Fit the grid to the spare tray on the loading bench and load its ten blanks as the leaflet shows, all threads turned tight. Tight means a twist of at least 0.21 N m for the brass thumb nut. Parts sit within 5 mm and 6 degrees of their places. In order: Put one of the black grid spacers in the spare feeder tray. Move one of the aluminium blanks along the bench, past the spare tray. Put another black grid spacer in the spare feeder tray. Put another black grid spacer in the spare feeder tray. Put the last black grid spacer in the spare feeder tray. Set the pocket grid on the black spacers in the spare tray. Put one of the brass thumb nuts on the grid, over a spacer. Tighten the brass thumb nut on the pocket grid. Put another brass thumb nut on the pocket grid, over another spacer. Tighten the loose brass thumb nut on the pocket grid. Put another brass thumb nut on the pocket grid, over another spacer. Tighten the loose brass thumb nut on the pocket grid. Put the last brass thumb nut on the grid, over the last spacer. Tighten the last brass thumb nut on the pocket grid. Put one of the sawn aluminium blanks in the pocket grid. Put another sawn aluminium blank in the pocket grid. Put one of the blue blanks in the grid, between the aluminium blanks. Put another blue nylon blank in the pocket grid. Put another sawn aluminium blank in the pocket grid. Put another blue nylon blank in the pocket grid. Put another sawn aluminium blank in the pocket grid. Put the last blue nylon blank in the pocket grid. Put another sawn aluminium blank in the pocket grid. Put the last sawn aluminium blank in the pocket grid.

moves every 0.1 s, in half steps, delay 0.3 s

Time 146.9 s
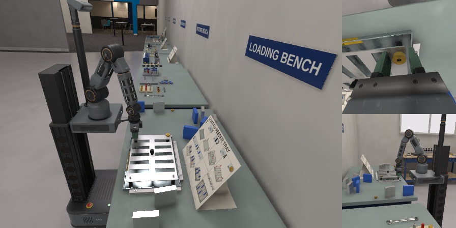C528 R445680508500600500475500597043e417552521

R500500500500386500500
R500500500500386500500
R500500500500384500500
R500500500500384500500
R500500500500386500500
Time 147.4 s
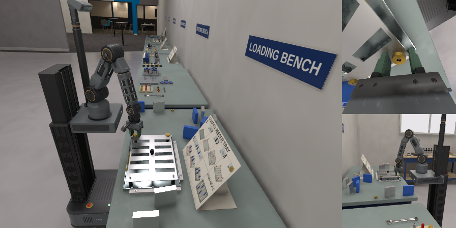C528 R445681508500600500403500526043e417552521

R500500500500394500460
R500500500500432500460
R500500500500474500460
hold
R500500500500500500460
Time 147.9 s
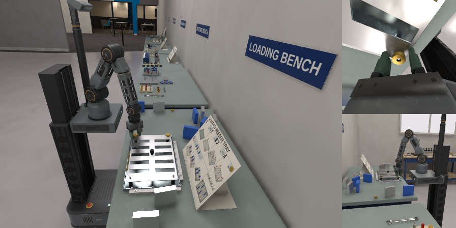C528 R445681508500600500429500430043e417552521

hold
hold
hold
hold
hold
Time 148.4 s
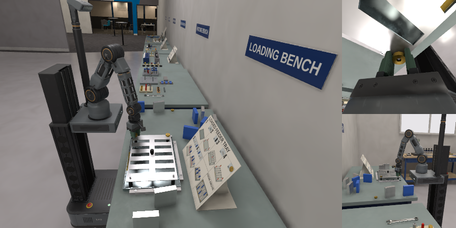C528 R445681508500600500437500422027e417552521

R499500498500548500500
R499500498500594500500
R499500498500614500500
R499500498500614500500
R499500498500616500500
R499500498500616500500
R499500498500616500500
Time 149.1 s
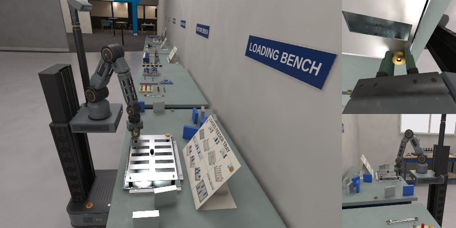C528 R445681508500600500406500465027e417552521

R499500498500616500500
R499500498500616500500
R499500498500616500500
R499500498500616500500
R499500498500616500500
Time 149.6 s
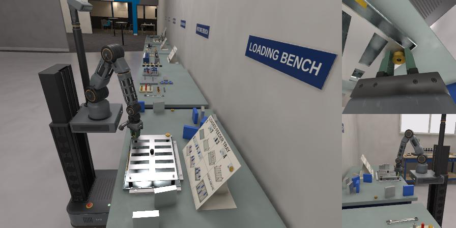C528 R445681508500600500423500564027e417552521

R499500498500616500500
R499500498500614500500
R499500498500616500500
R499500498500616500500
R499500498500616500500
